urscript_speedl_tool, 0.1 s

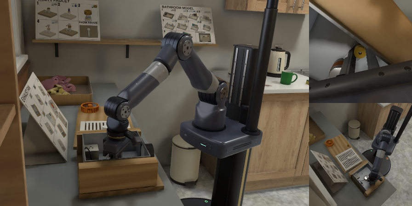R -102 545 916, -1 100 0, -33 0 -94, 24. Base. Camera 593, 2 31 95, 100 -6 0

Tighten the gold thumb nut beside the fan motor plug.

speedl(in_tool([-0.002, -0.004, 0.001, 0.00, 0.02, 2.21]), a=5)
rq_move(254)
set_base([0.000, 0.000, 0.00])
